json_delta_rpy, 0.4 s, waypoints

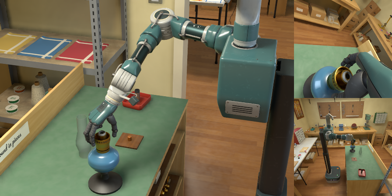R 510 95 212, -1 -2 -100, 66 75 -2, 73, tips 15 3 124, 24 91 125, 6 91 126, -10 40 63, -22 39 57. Base. Camera -16 1262 1084, 26 -83 -49, -96 -29 -1

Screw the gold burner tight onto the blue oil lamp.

{"arm": {"position": {"x": 2.3, "y": 0.9, "z": 1.9}, "rotation": {"roll": 0.2, "pitch": 0.0, "yaw": 25.7}, "grip": 0.75, "thumb": {"thumb_x": 0.1, "thumb_y": 0.7, "thumb_z": 0.0}, "index": {"index_x": 0.0, "index_y": 0.8, "index_z": 0.0}, "middle": {"middle_x": 0.0, "middle_y": -0.2, "middle_z": 0.0}, "ring": {"ring_x": 0.0, "ring_y": 0.0, "ring_z": 2.0}, "little": {"little_x": 0.9, "little_y": -0.1, "little_z": 2.4}}, "base": {"forward": -0.1, "left": -0.2, "turn_left": 0.0}}
